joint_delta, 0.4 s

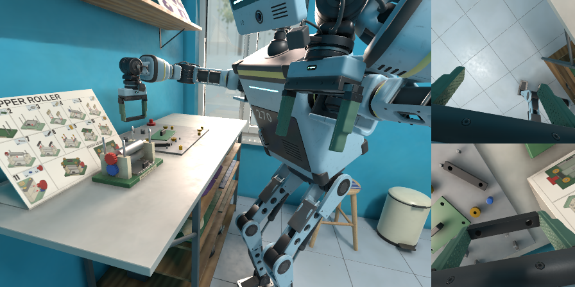R joints 123 54 -88 86 -89 95 -92, 564 -371 151, 1 -1 -100, 84 55 0, 99. L joints 137 85 -75 132 103 -109 48, 350 394 266, 19 8 -98, 1 -100 -8, 110. Torso joints 383. Base. Camera 643 670 370, -39 -86 -32, -91 40 4

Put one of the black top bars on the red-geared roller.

R538430517507530544753490 B500500500
